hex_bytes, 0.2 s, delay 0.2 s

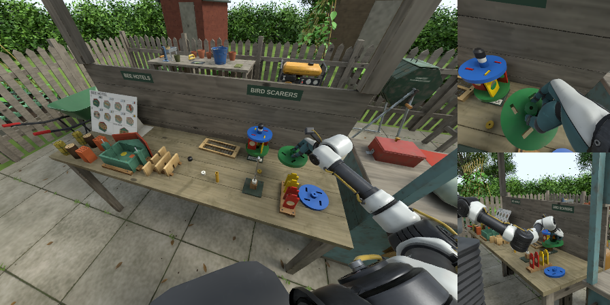R 323 512 549, -45 87 21, 41 0 91, 13, tips 15 27 124, 17 65 125, 7 45 63, -10 42 56, -22 41 51. Base. Camera 689, 0 68 73, 100 0 0

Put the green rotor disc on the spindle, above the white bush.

9F470E7698DD7F6685FFF8187FC8038008008008008008008068137FA800800800800800800
